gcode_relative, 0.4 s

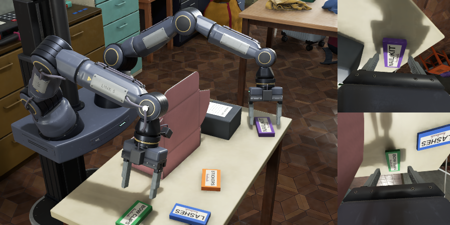R 596 -328 862, 4 -36 -93, 100 9 0, 78. L 685 256 807, 22 -31 -92, 83 56 0, 83. Base. Camera 1189 -976 1594, -52 69 -50, 81 59 -2

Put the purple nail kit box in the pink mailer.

T2 G91 G1 X1.8 Y-2.8 Z-9.1 A0.0 B0.0 C0.0 S50.4
